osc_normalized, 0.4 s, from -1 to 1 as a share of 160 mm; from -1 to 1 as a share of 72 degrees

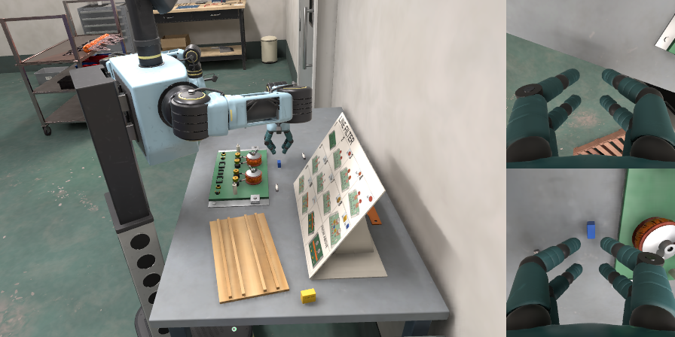R 460 30 68, 0 0 -100, -87 49 0, 22, tips 18 -19 131, 19 19 131, -19 19 131, -19 -19 131. L 299 403 149, 0 0 -100, -16 -99 0, 25, tips 19 20 131, 19 -20 131, -19 -20 131, -19 20 131. Base. Camera -151 -980 713, 38 76 -53, 88 -47 -6

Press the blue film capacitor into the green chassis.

[-0.002, 0.005, -0.214, 0.000, 0.000, 0.012, 0.60, 0.000, 0.000, 0.000, 0.000, 0.000, 0.000, 0.000, 0.000, 0.000, 0.000, 0.000, 0.000, 0.000, 0.000, 0.000, 0.000, 0.000, 0.000, 0.56, 0.000, 0.000, 0.000, 0.000, 0.000, 0.000, 0.000, 0.000, 0.000, 0.000, 0.000, 0.000, 0.000, 0.000, 0.000]
